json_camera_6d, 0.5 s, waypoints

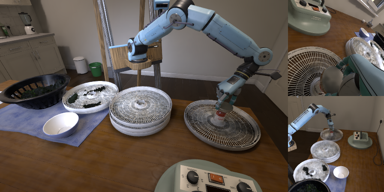R 383 42 624, 2 84 54, -94 21 -28, 46, tips 15 6 125, 15 90 126, 6 45 63, -10 42 56, -22 41 51. Camera 500, -2 -84 -54
{"arm": {"position": [0.383, 0.042, 0.624], "rotation": [0.350, 0.499, -0.792, -0.936, 0.207, -0.283], "gripper": 0.046, "thumb": [0.015, 0.006, 0.125], "index": [0.015, 0.090, 0.126], "middle": [0.006, 0.045, 0.063], "ring": [-0.010, 0.042, 0.056], "little": [-0.022, 0.041, 0.051]}}

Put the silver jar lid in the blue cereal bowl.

{"arm": {"position": [0.306, 0.018, 0.602], "rotation": [0.349, 0.501, -0.792, -0.936, 0.220, -0.273], "gripper": 0.031, "thumb": [0.015, 0.022, 0.123], "index": [0.016, 0.074, 0.125], "middle": [0.006, 0.045, 0.063], "ring": [-0.010, 0.042, 0.056], "little": [-0.021, 0.041, 0.050]}}
